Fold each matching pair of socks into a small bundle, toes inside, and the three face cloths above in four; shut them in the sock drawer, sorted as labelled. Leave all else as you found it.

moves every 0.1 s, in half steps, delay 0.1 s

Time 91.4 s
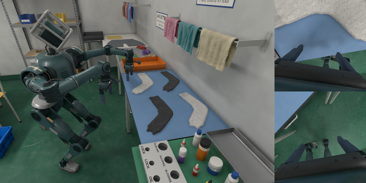C531 R455638461501600500478500402110e405594406 L486656567500600501478500403110e434610621

hold
E490497
E464488
E430477
E402468
E390464
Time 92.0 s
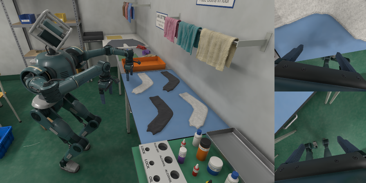C531 R455638461501600500478500402110e405594406 L486656567500600501478500403110e434610621

E400467
E429477
hold
hold
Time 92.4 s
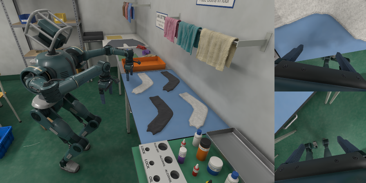C531 R455638461501600500478500402110e405594406 L486656567500600501478500403110e434610621

hold
hold
hold
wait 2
E488499
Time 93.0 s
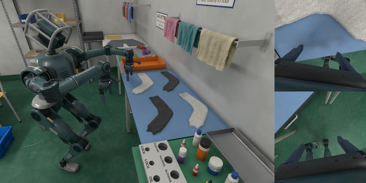C531 R455638461501600500478500402110e405594406 L486656567500600501478500403110e434610621

E463496
E429493
E396489
E373487
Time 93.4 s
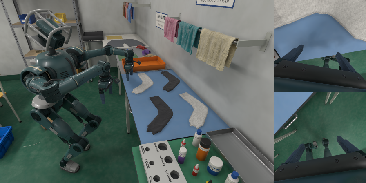C531 R455638461501600500478500402110e405594406 L486656567500600501478500403110e434610621

E365487
E375488
E400490
E436493
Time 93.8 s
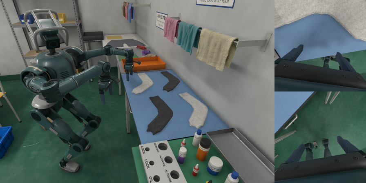C531 R455638461501600500478500402110e405594406 L486656567500600501478500403110e434610621

hold
hold
hold
hold
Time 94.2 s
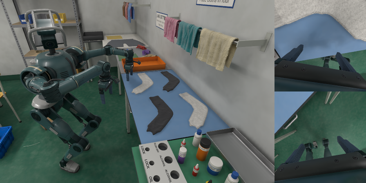C531 R455638461501600500478500402110e405594406 L486656567500600501478500403110e434610621

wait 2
E501500
E514497
E538491
E571483
E603474
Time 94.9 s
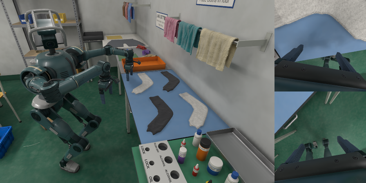C531 R455638461501600500478500402110e405594406 L486656567500600501478500403110e434610621

E630467
E648463
E655461
E650463
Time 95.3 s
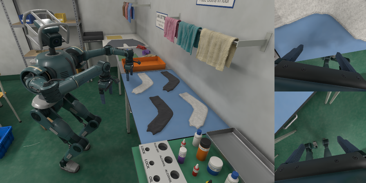C531 R455638461501600500478500402110e405594406 L486656567500600501478500403110e434610621

E633467
E607473
E573482
hold
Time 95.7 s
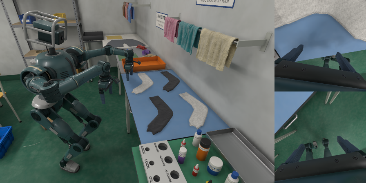C531 R455638461501600500478500402110e405594406 L486656567500600501478500403110e434610621

hold
hold
hold
hold
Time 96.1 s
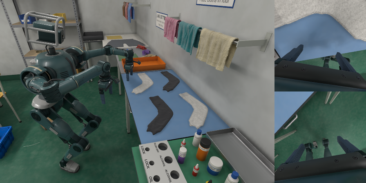C531 R455638461501600500478500402110e405594406 L486656567500600501478500403110e434610621

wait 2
E496508
E486530
E471563
E455597
E444622
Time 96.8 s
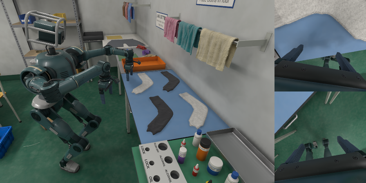C531 R455638461501600500478500402110e405594406 L486656567500600501478500403110e434610621

E439632
E443624
E454600
E471564
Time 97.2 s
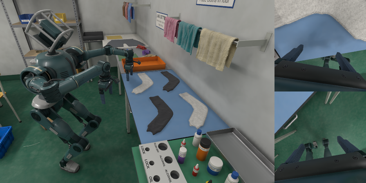C531 R455638461501600500478500402110e405594406 L486656567500600501478500403110e434610621

hold
hold
hold
hold
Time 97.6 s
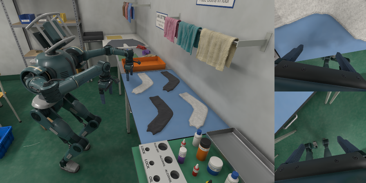C531 R455638461501600500478500402110e405594406 L486656567500600501478500403110e434610621

hold
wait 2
R500492500e500492500 L500492500e500492500
R500476500e500476500 L500476500e500476500
R500458500e500460500 L500458500e500460500
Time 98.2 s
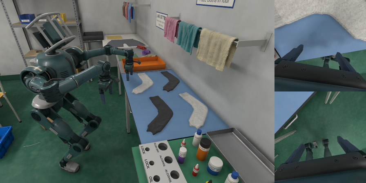C531 R455637461501600500478500402110e405593406 L486655567500600501478501403110e434609621

R500448500e500452500 L500448500e500452500
R500444500e500450502 L500444500e500450500
R500452500e500454500 L500452500e500456500
R500458500e500458500 L500458500e500458500
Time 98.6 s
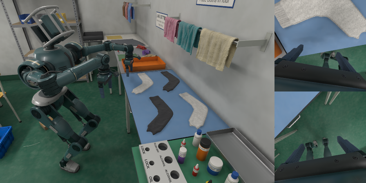C531 R455626461501600500478500402110e405584406 L486644567500600500478500403110e434600621

R500468500e500462498 L500468500e500460500
R500482500e500474498 L500482500e500472500
L500496500
R500502500
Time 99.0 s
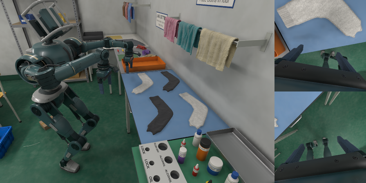C531 R455621461501600500478500402110e405576406 L486639567500600501478501403110e434592621

hold
hold
hold
B503498503
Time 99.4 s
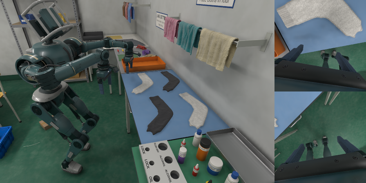C531 R455621461501600500478500402110e405576406 L486639567500600501478500403110e434592621

B511494509
B521489517
B531484524
B539479531
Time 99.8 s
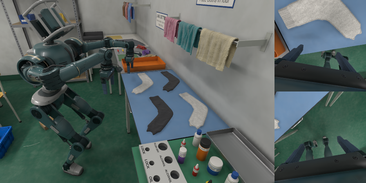C531 R461621460501600500482500402110e411576404 L489639568500600500481500402110e435592620

B546475538
B552472543
B557470546
B561469549
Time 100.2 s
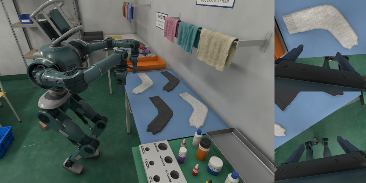C531 R488621458501600500494500400110e448576396 L501639569500600500494500400110e442592613

B563469550
B563469551
B561469549
B557470547
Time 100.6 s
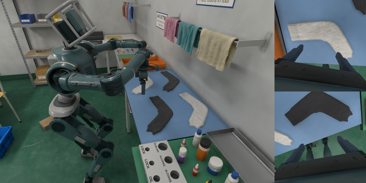C531 R514621460501600500507500400110e478576394 L514639572500600500507500400110e448592609

B553473543
B547476538
B540479533
B531483526
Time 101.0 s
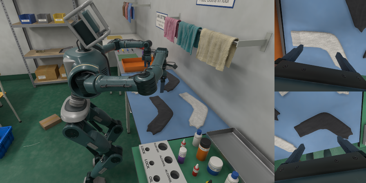C531 R539621465500600500519500402110e512576395 L525639576500600500518500402110e455592605

B522487519
B513493511
hold
hold
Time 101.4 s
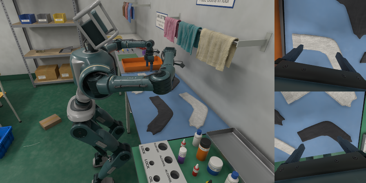C531 R549621468500600500524500403110e528576397 L529639578500600500523501403110e458592603

hold
hold
hold
hold
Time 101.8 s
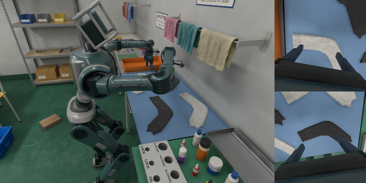C531 R548621468501600500524500403110e528576397 L528639578500600500523501403110e458592603

hold
E500494
E500475
E500449
E500431
E500433
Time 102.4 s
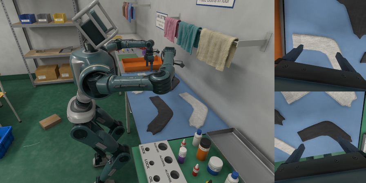C531 R548621468501600500524500403110e528576397 L528639578500600500523500403110e458592603

hold
hold
hold
hold
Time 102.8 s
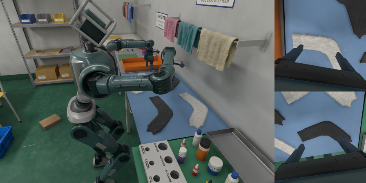C531 R548621468501600500524500403110e528576397 L528639578500600500523500403110e458592603

hold
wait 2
R508510494500504500460 L509502490500500498460
R516518485500506500460 L518504478501500494460
R522528478500510500460 L527506465502500490460
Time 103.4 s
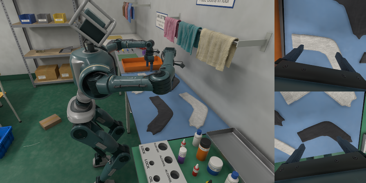C531 R549622468501600500522500403103e528577397 L530639576501600501523500403103e459592603

R527534474500512500460 L530506460503498488460
R532540469500514500460 L538508452503498488460
R537544466500516500465 L544510445503498486465
R540548462500520500500 L551512440504498482500
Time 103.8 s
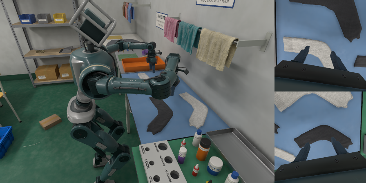C531 R555629462500600500514500401067e527580393 L537640567509600503524501403067e464593600

R542550461500522500500 L556514437505498481500
R544550461500522500500 L559514434505498481500
R544548463500522500500 L559516434505498481500e547502466
R543542465500522500500 L559516436505498481500
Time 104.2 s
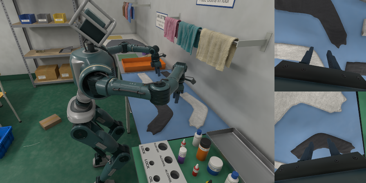C531 R564640454500600500498500400045e526585390 L548643554522597506526500403045e473595594

R541538467498520500500 L560516438504498482500
R540536469498518500500 L562518439504500484500
R540534472500518500500 L562520439503500486500
R540530472500516500500 L562520439503500486500
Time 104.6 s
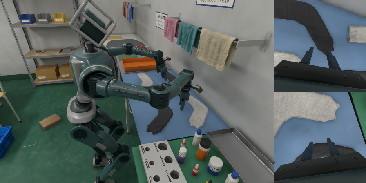C531 R573648447500600500484500401045e526589389 L561647541533594510527501404045e484597585

R539528474500516498500 L563520441503498488500
R539528474500516498500 L563520443503498488500
R537528476500516500500 L565522444503500488500
R536524478500514500500 L565524444503500488500e538508429
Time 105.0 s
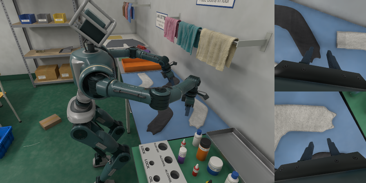C531 R581654442500600500472500404045e527592390 L574651529541591512528500404045e494600573

R536524480498514500500 L566524446503500488500
R533520481499514498500 L562522449503500488500
R530516485500514498500 L556522454502500490500
R526512488500512500500 L550520463502498490500
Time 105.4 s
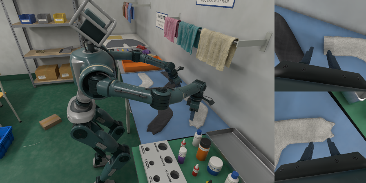C531 R589658437500600500461500408045e528595394 L589657517548587514528500404045e502603553

R521510489500510500500 L544516470502500492500
R516506492500508500500 L535514475501500494500
R514504493500506500500 L527510482501500496500
L515506489
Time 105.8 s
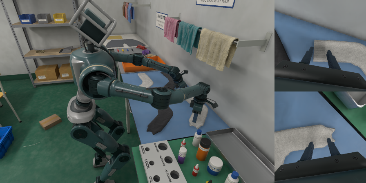C531 R592660435500600500456500410045e529596396 L596660511551584515528500404045e504604543

L505502497500500498500
L500500500
hold
hold
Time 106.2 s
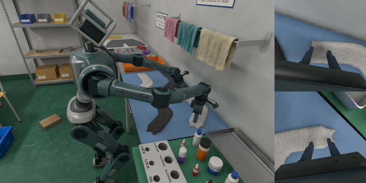C531 R593660435500600500455500410045e529596397 L597660511552584516528500404045e504605540

R502504499 L500504498
R502508499 L500506498
R502512499 L501510496
R502512499 L499508498498500500500
R502512499500500498500 L499508496
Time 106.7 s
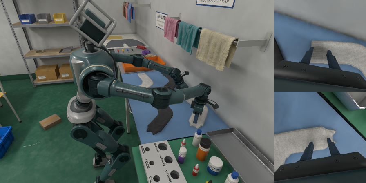C531 R593662435500600500455500410045e529597398 L597661510552584516528500404045e504605539

R503512497 L500508498
R503512497 L499510496
R505512497 L499510498
R504510499 L499508498
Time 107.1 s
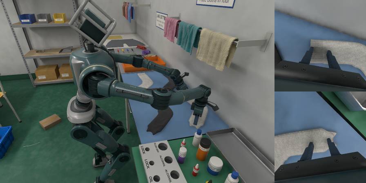C531 R594664434500600500455500410045e529598398 L597663509552584515528500404045e504606539

R500500500 L500500500
hold
hold
hold
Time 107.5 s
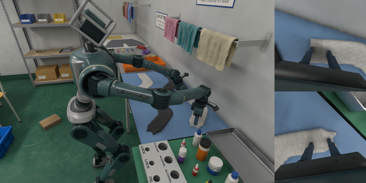C531 R594664435501600500455500410045e529598398 L597664509552584515528500404045e504607539

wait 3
R498504500 L502502500
L504504501
R500506500 L504508501
R500506500 L504508501
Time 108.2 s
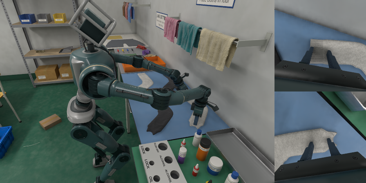C531 R594664435501600500455501410045e529598398 L597664509552584515528499404045e504607538

L504508501
L506508501
R500508500 L504508501
L504510501
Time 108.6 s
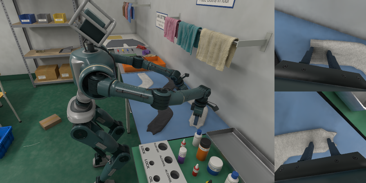C531 R594664435501600500455501411045e529598398 L598665510553584515528500404045e504607537

hold
hold
R500508500500500502497 L502510500500500500497
hold
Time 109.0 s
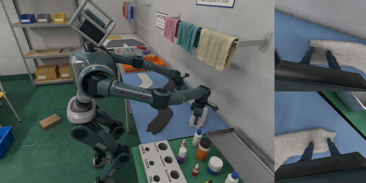C531 R594664435501600500455501411045e529598398 L599665510553584515528500404045e504607536

R500508500500500502497 L500510500498500501497
L500510500498500501497
R500508500498500500497 L500510500500500502497
L500512500500500502497
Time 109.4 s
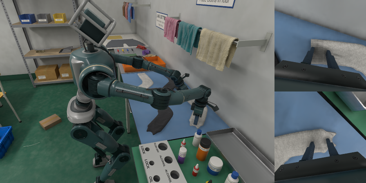C531 R594664435500600500455501411037e529598399 L599665510553583515528500404038e504607536

R499508498500500500497 L500512500500500502497
R499510498500500502500 L500510500498500500497
R500508498500500502497 L500512500498500500497
L501512502500500502497
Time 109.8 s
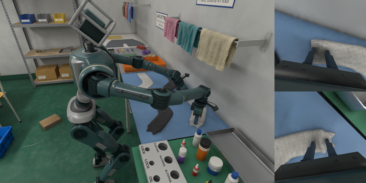C531 R594664435501600500455501411031e529598398 L599665510553583515528500404033e504607536

R500510498500500502497 L502512500500500502497
L500512500500498502497
R500510500498500500497 L500510502498498501497
L500512502500500502497
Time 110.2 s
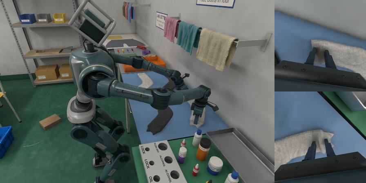C531 R594664435501600500455501410026e529598399 L599665510553583516528500404027e504607536

R500508498500500502497 L500512500500500502497
L500512500500500502497
R500510498500502502497 L500512500498500501497
L500512502498500501497
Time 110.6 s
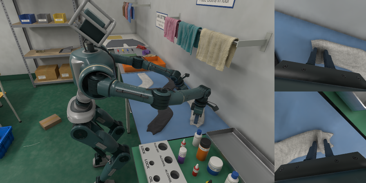C531 R594664435501600500455501410020e529598399 L599665510553583516528500404022e504607536

R500510498498500500497 L500512502500500502497
L500512502500500502497
R499510498500500502497 L502512500500500502497
L501512502500500502497
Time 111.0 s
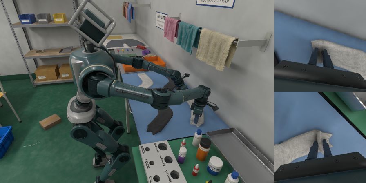C531 R594664435501600500455501411015e529598398 L599665510553583515528500404016e504608536

R500510498500500502497 L500512502500500502497
L500512502500498502497
R501510496498500501497 L500512502500498502497
L500512502500500502497
